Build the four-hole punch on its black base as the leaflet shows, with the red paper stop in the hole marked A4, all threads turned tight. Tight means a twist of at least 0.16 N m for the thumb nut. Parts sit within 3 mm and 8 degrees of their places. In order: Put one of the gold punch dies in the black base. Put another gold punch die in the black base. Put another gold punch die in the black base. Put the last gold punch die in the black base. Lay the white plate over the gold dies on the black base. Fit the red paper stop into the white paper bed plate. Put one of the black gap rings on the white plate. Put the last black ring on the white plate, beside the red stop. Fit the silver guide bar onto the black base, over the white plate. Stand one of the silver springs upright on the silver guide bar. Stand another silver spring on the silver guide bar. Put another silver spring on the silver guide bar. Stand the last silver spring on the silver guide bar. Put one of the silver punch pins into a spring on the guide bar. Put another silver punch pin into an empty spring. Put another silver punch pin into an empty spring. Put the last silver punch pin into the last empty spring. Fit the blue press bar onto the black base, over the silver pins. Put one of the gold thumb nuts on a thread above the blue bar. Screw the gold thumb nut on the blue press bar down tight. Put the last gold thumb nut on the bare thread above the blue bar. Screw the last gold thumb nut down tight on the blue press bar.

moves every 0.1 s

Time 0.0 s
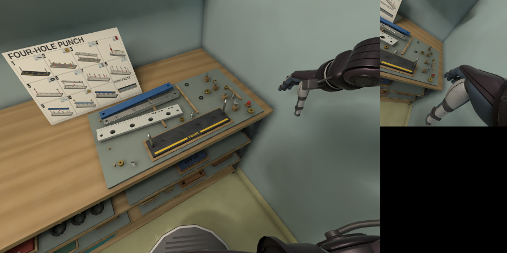C553 R566582339500600500491500600081t513490603i518589604m503590605r489590602l476588586e591499266 E495553

R499500500
R499498499
R499493499e500494500
R499486499e501487500
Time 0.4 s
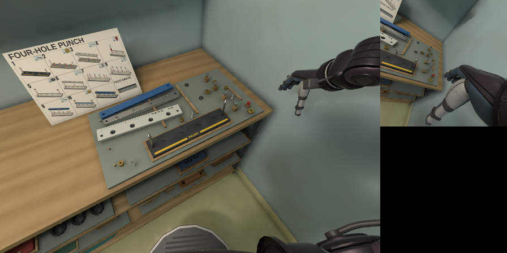C553 R566582339500600500491500600081t513490603i518589604m503590605r489590602l476588586e590499265 E495553

R499479500e501480500
R499473500e498475499
R499471500e496473498
R498473500e497474499
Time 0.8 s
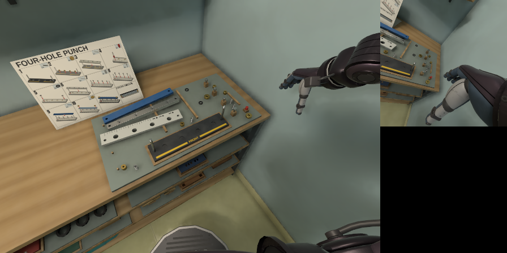C553 R566580339500600500491500600081t513490603i518589604m503590605r489590602l476588586e590499265 E495553

R498476500e499477500
R499479500e501479501
R499479500e502479500
R499478499e501478500
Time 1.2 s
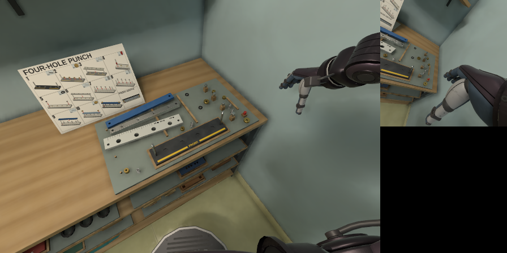C553 R566580339500600500491500600081t513490603i518589604m503590605r489590602l476588586e590499265 E495553

R498477499e501478500
R499476499e500477499
R499477500e501478500
R499477500e500477500
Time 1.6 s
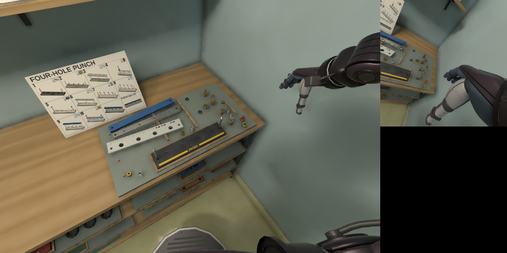C553 R566580339500600500491500600081t513490603i518589604m503590605r489590602l476588586e590499265 E495553

R498478500e501478500
R498478499e501479500
R499482499e504482501
R499487499e505487502
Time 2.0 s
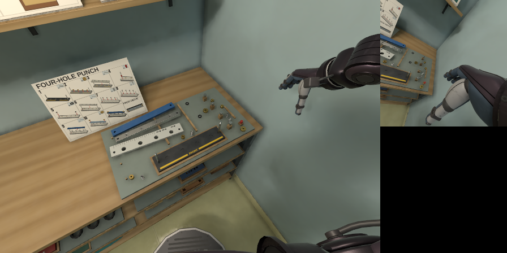C553 R566581339500600500491500600081t513490603i518589604m503590605r489590602l476588586e590498265 E495553

R499495500
hold
hold
hold
hold
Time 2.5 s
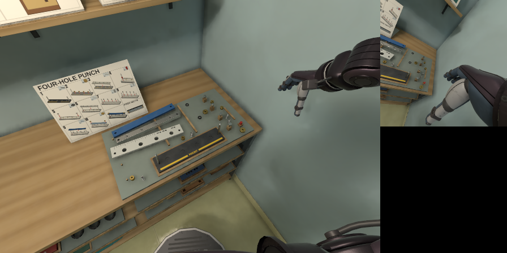C553 R566582339500600500491500600081t513490603i518589604m503590605r489590602l476588586e591499266 E495553

B500500501
B501498507
B502494517
B504490528
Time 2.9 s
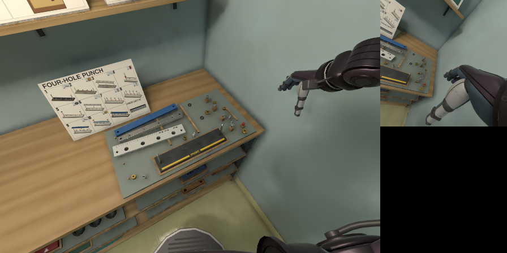C553 R566582339500600500491500600081t513490603i518589604m503590605r489590602l476588586e591499265 E495553

B506487539
B508484548
B509481558
B510479565
